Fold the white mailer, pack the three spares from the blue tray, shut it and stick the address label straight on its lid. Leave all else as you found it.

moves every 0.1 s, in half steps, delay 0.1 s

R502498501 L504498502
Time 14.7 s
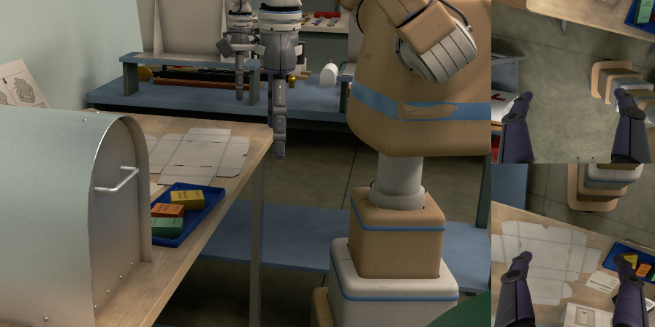C520 R504596651500600500503500400126t500426646i500574647e529512697 L520574484500600500497500600126t500575646i500426647e544496535

R502492501e493508501 L504492502e489504500
R504478502e484512506 L502478501e477504498
R504462502e480504504 L502462501e470496498
R502452501e489482500 L504452502e477484497
R504446502e497464497 L504446502e492470494
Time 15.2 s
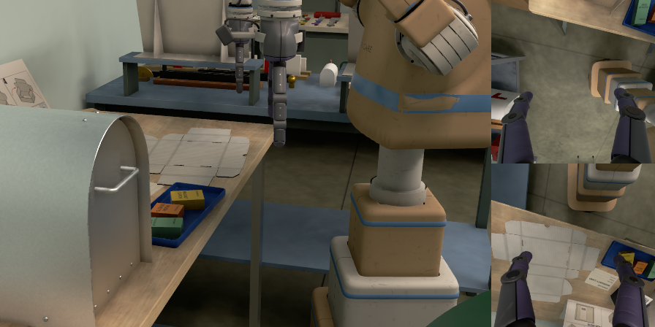C520 R504590651500600500503500400126t500426646i500574647e527513698 L520568484500600500497500600126t500575646i500426647e540496535

R504454502e500462496 L504452502e498464495
R502462501e499462497 L504460502e497462497
R502476501e495470498 L502474501e494470499
hold
hold
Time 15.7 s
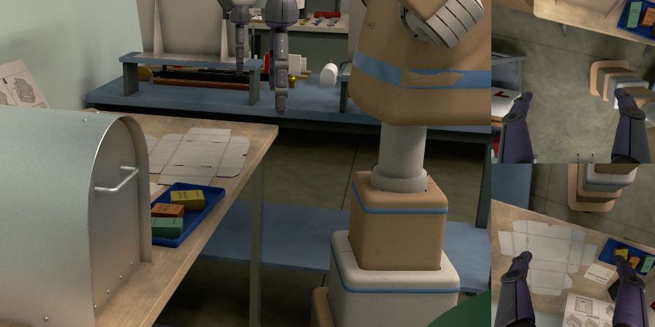C520 R504580651500600500503500400126t500426646i500574647e527503698 L520558484500600500497500600126t500575646i500426647e539487535

hold
hold
hold
hold
L504498500
L507502499497502497500
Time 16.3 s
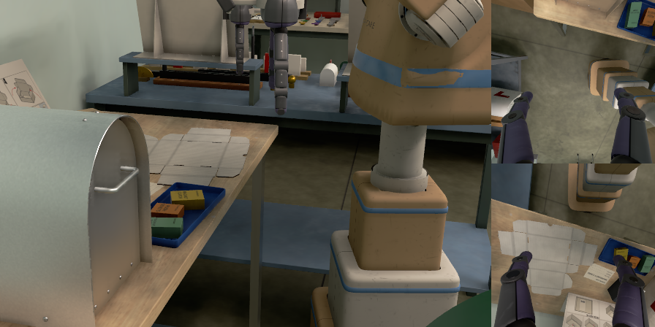C520 R504580651500600500503500400126t500426646i500574647e527503698 L520559484500600500497500600126t500575646i500426647e538487535

L512504497497504492500
L516506494496504489500
L522510490495506487500
L525512489495508482500
L530510487492510479500
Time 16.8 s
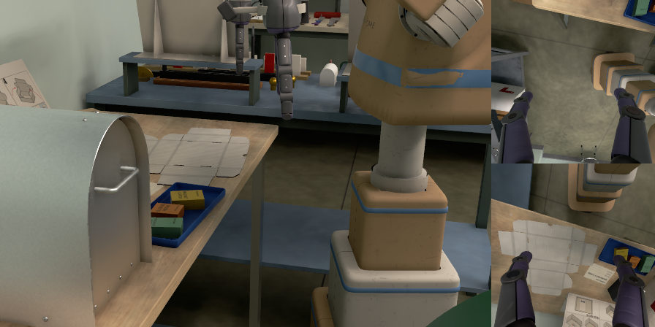C520 R504580651500600500503500400126t500426646i500574647e527503698 L524561482508600497501503600126t500575646i500426647e536489536

L533510484492512474500
L538512484493512471500e482528505
L540510483492512468500e482530507
L546508481492514464500e477538512
L548504480492516459500e474546510
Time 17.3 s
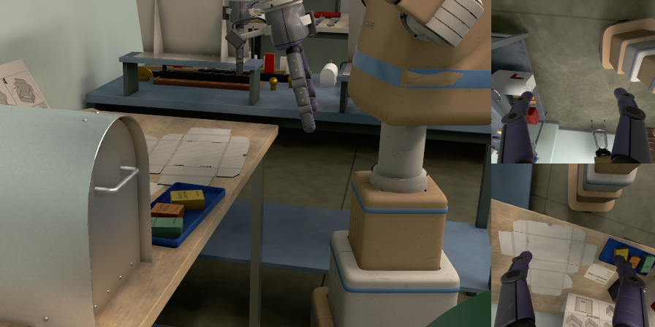C520 R504580651500600500503500400126t500426646i500574647e527503698 L533564478531594489513507599126t500575646i500426647e531497537

L549500483495516458500e475550513
L549496484496516455500e475554511
L550490485496516450500e476560514
L550484487498516446500e479566513
L545478492500514441500e481570513
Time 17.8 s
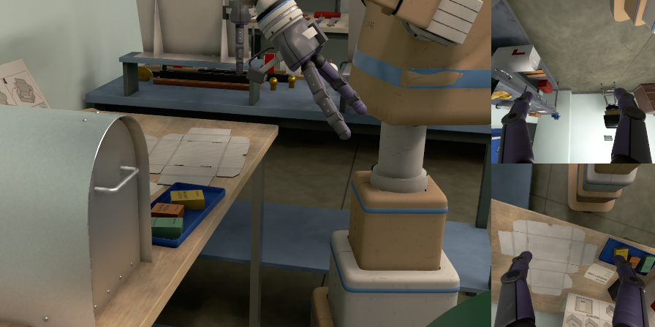C520 R504580651500600500503500400126t500426646i500574647e527503698 L547564472564573477530503595126t500575646i500426647e524511541

L542474495501512439500e486572516
L538470499504510438500e487576518
L530464507505506434500e493578516
L520462513506502433500e495580515
L511462520507500431500e504588520
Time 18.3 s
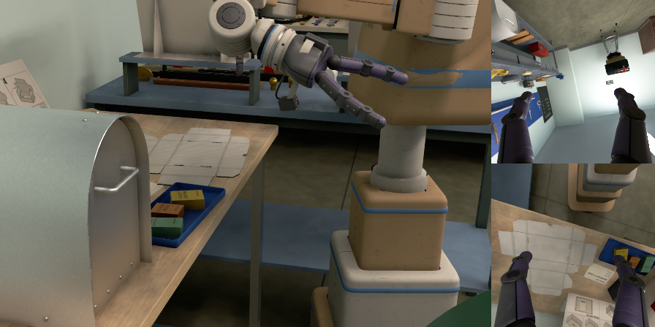C520 R504580651500600500503500400126t500426646i500574647e527503698 L557556471591529471536479591126t500575646i500426647e520531546

L504464526504496432500e509592519
L500464520494494440500e515592507
L503458493469498458500e517590481
L506448463445508471500e521590459
L499434453432520476500e528592447
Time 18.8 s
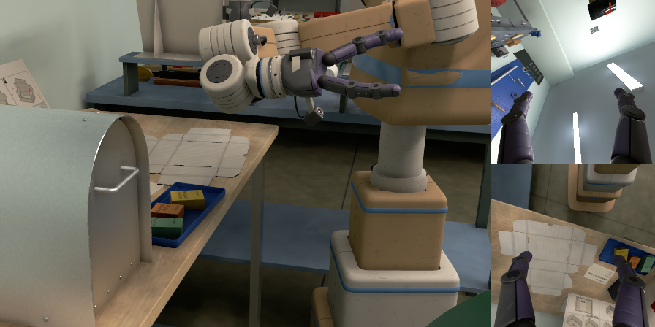C520 R504580651500600500503500400126t500426646i500574647e527503698 L558544474594475475517470594126t500575646i500426647e524556548

L483424460429532473500e539594441
L463422475430540465500
L440426493433548459500
R504498502 L414436512436556452500
L389454534439562444500
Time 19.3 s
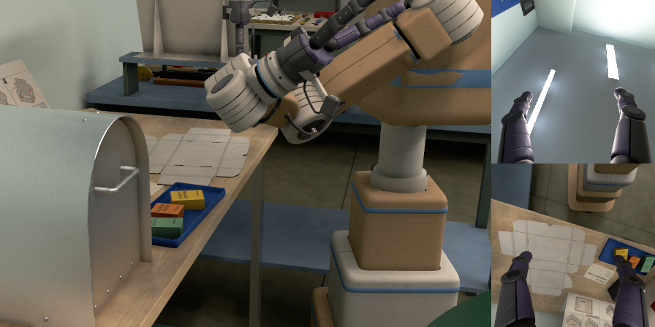C520 R504580650500600500503500400126t500426646i500574647e527503698 L549524466573436478546522586126t500575646i500426647e535580533

L368482555445568436500e596574438
L364512569446584434500e602562434
L399520554451602454500e579538445
L445506526462610477500
L475490506473610488500
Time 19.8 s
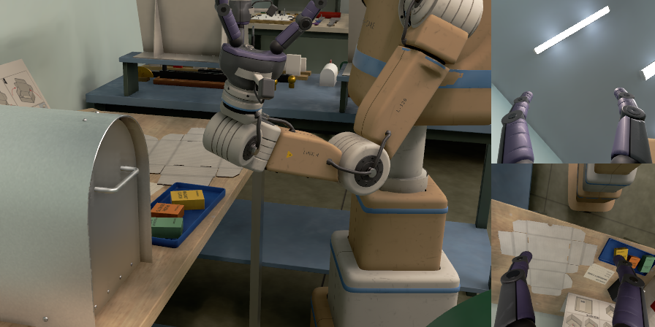C520 R504580651500600500503500400126t500426646i500574647e527503698 L516520479518402489597516517126t500575646i500426647e558598519

L486484502478610490500
L487484505483608490500e515498472
L486486507483610488500e514496469
L483488508485612485500e514496473
L484488512488614484500e512496477
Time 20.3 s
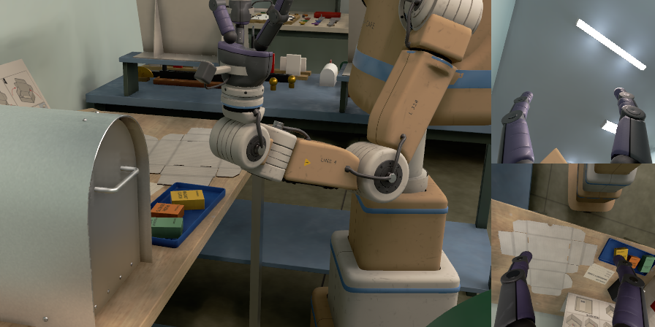C520 R504580650500600500503500400126t500426646i500574647e527503698 L509518481502400499564502423126t500575646i500426647e564598512

L485490515491612481500e512496477
L484492517494614475500e515496476
L486492518494612473500e515494476
L484496521498612471500e515494476
L486498522501608468500e515494476
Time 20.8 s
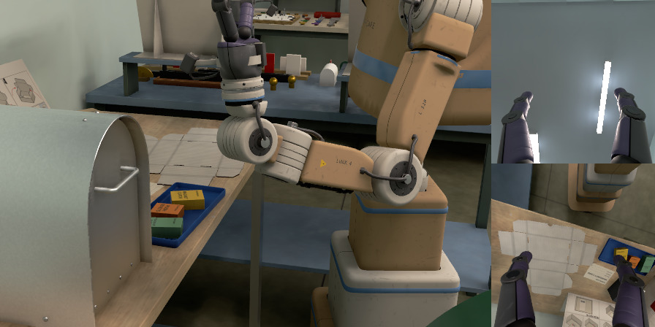C520 R504580650500600500503500400126t500426646i500574647e527503698 L503517485488401512461493408126t500575646i500426647e568597507

L485500524503608464500e515494476
L486502527505608460500e512492477
L486504527508606458500e514492478
L487506529510606452500e514490478
L480516535512602444500e515490476
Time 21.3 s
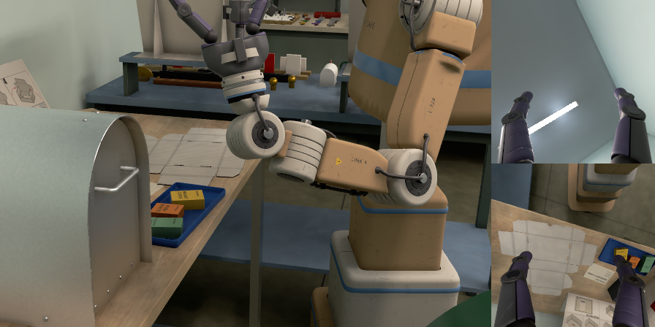C520 R504580650500600500503500400126t500426646i500574647e527503698 L498518491474407527403523487126t500575646i500426647e572596501

L430568559502586418500e517478457
L380652591473556394500e515458437
L405680611464556383500e509446432
L463646606485568382500e503446440
L507602587503564385500e499450449
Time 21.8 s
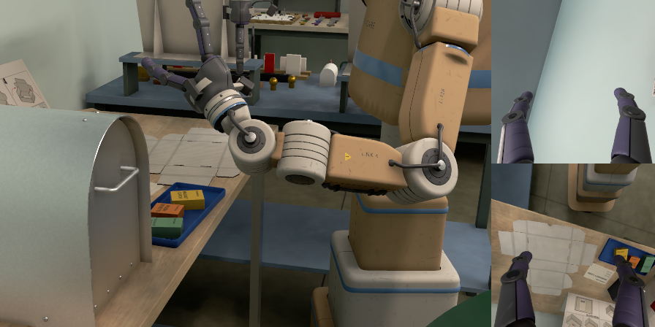C520 R504580650500600500503500400126t500426646i500574647e527503698 L477546511440447560464585539126t500574646i500426647e576589489

L531584584500556386500e489442451
L544542598473546424500e468428453
L550492608441542489500
L553470596427540535500
L558474572427540551500e458412470
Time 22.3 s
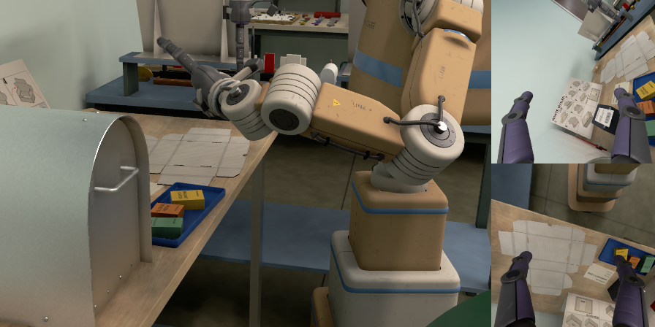C520 R504580650500600500503500400126t500426646i500574647e527503698 L485564538456504590546587519126t500574646i500426647e571573478

L561486549429540551500e468408473
L561500525431538550500e479414478
L559510505435534548500e491424481
L555516490437532542500e503430484
L553522475442532537500e508436486
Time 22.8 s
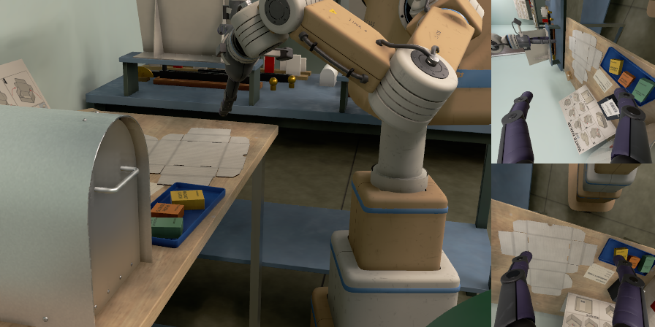C520 R504580650500600500503500400126t500426646i500574647e527503698 L500565548474547584499587451126t500575646i500426647e566551470

L549524463445530535500e515444487
L546522455449526530500e521454487
L544522452451526526500e523458493
L537526466457534522500e506468496
L521528496467544520500e480480506
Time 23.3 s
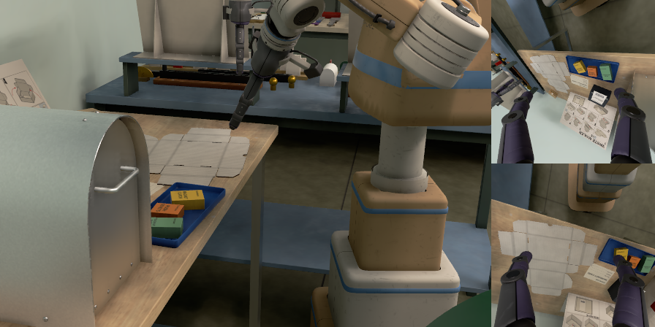C520 R504580650500600500503500400126t500426646i500574647e527503698 L513573537474576559460547421126t500575646i500426647e573536466

L508528521476552515500e456484515
L503526528479554513500e447484520
L503524523479552513500e451478522
L506524516479552513500e457472522
L505522509477548512500e457474522
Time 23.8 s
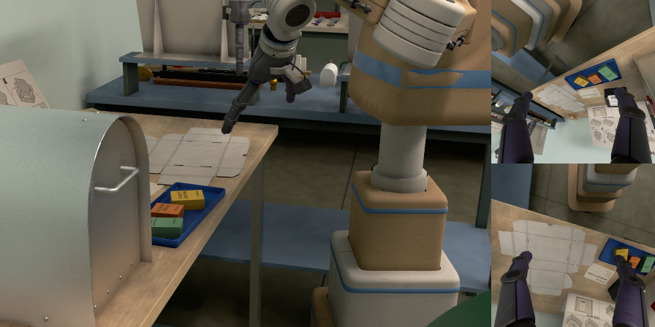C520 R504580650500600500503500400126t500426646i500574647e527503698 L516581539486586548421520441126t500575646i500426647e564531469

L503520503478546510500e460474521
L503518497479542508500e467466525
L502516490479540508500e472468523
L501514487479538508500e475468522
L501510483480534506500e479466521
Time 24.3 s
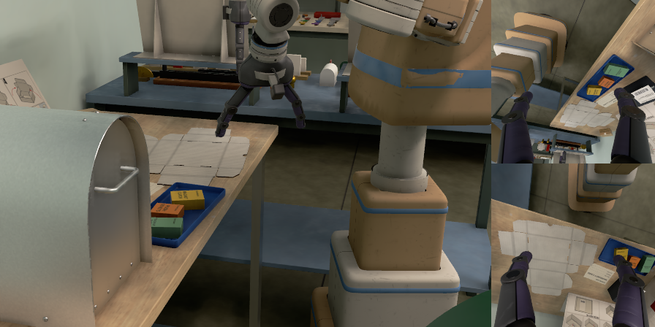C520 R504580650500600500503500400126t500426646i500574647e527503698 L516588538496594534403504478126t500575646i500426647e555523475

L500508480480532504500e483468519
L499506478482530505500e485474519
L499504478482526505500e487472518
L500502476483522503500e489472519
L500500476484520502500e490474517
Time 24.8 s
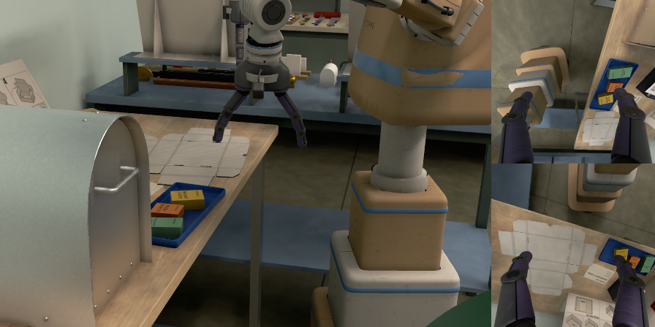C520 R504580650500600500503500400126t500426646i500574647e527503698 L515591532499598518400498508126t500574646i500426647e552515480

L499498478486518502500e489480519
L498496479486516502500e493478515
L500496480488514501500e493482515
L501496483491512500500e494484513
L502496486491510500500e495488511
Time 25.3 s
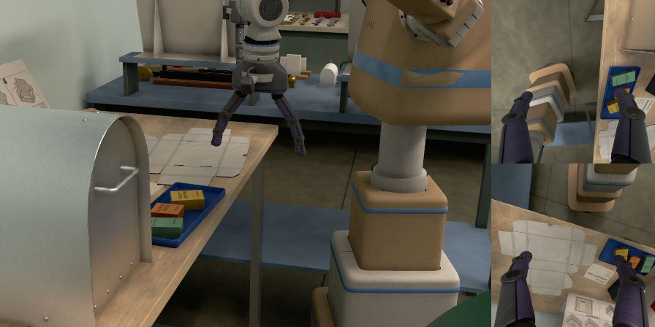C520 R504580651500600500503500400126t500426646i500574647e527503698 L515591525500600506403498525126t500575646i500426647e551509483

L500496489494508499500e495490511
L501494494496506500500
L502496496
hold
L502498501498500499500
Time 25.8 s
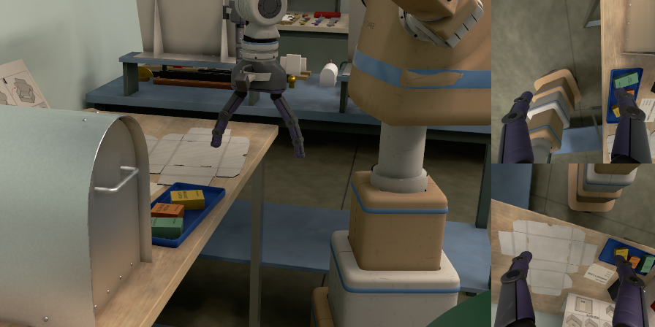C520 R504580651500600500503500400126t500426646i500574647e527503698 L514591521500600501405500531126t500575646i500426647e551506484

L502496501
hold
hold
hold
L504496502
L505494502
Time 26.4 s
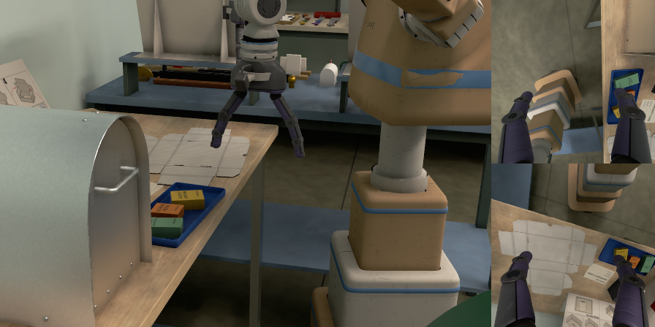C520 R504580650500600500503500400126t500426646i500574647e527503698 L514591521500600500405500531126t500575646i500426647e550506485

hold
L503496503
hold
hold
R498522479500466500500e496490474 L493514545500492500500
R495548456500430500500e488494453 L481532588499484502500
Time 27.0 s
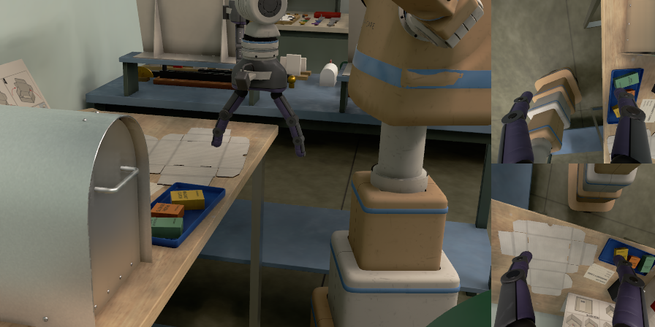C520 R504581650500600500506500400126t500426646i500574647e527503698 L514591523500600500405500530126t500574646i500426647e551506485

R492556450499418502500e480512447 L476540603500482500500
R492558450497416501500e478524446 L476540608502482501500
R493556451497418501500 L478536604501482503500
R496554450499418502500 L480536605501482503500
R497556448499416502500 L480538605502482501500
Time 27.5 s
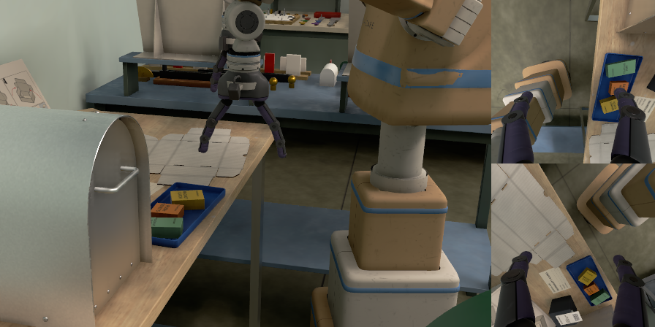C520 R501597636500600500574500433126t500426646i500574647e522506684 L507602550500600499401500514126t500575646i500426647e532509505

R495556447499416502500 L478538604502482501500
R492554448499420502500 L477536601501482503500
R495552452497424501500 L479534596501484503500
R498532471497450501500 L488522562501490503500
R501506492 L498504519
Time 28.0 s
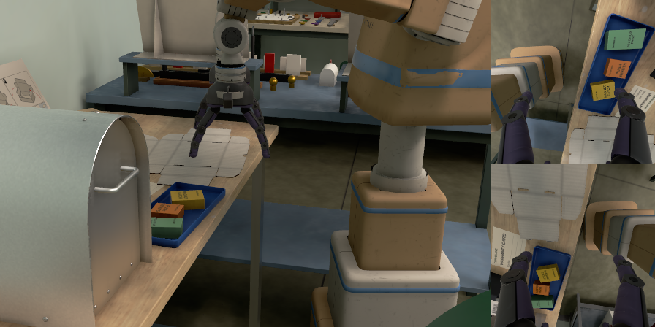C520 R499612622501600500600499501126t500426646i500574647e519514667 L501612577500600499400500498126t500574646i500426647e522518532

hold
R504498500
hold
L502498501
R504496502 L502498501
L500498500
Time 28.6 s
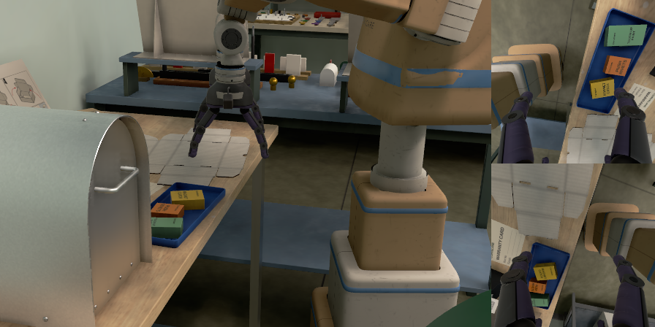C520 R499612622500600500600500503126t500426646i500574647e519515666 L500612578499600500400499497126t500575646i500426647e522519534

R504496502 L501498498
hold
hold
hold
B502498497
B508490490
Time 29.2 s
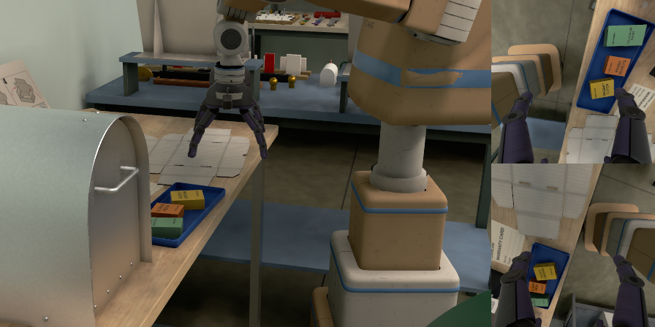C520 R499612622500600500600500503126t500426646i500574647e519515666 L500613578499600500400499497126t500575646i500426647e522519534

B515480479
B522471468
B528463460
B533456454
B535452450
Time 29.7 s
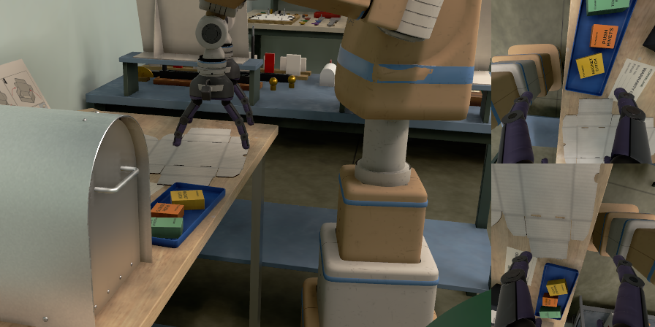C520 R492612643500600500600500494126t500426646i500574647e516515686 L488613599499600500400499507126t500575646i500426647e506520554

B535452450
B534454452
B531459456
B526466463
B520474472
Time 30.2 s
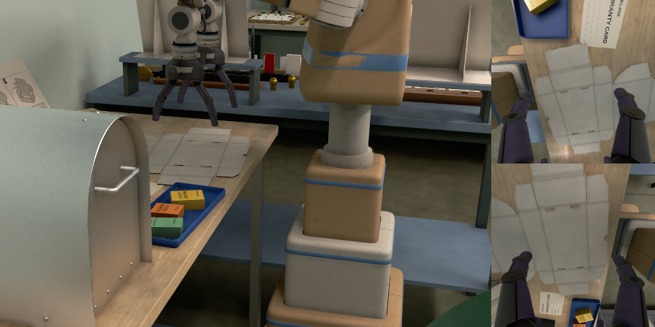C520 R482612687500600499597500476126t500426646i500574647e513515724 L471613644499600500403500525126t500575646i500426647e480519595

B511485485
hold
hold
hold
hold
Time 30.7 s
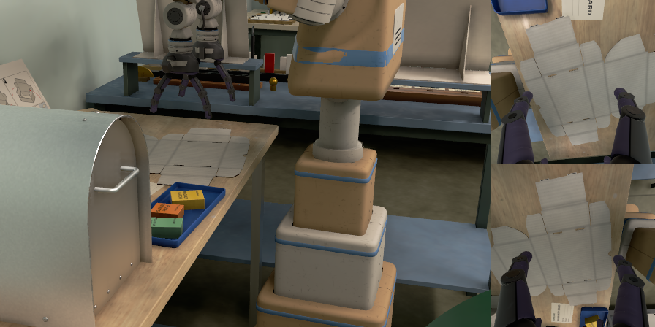C520 R481612700500600500596500471126t500426646i500574647e514515735 L468612657499600500405499530126t500575646i500426647e473519608

hold
hold
hold
R506534501 L507534499
R508572501 L510572502
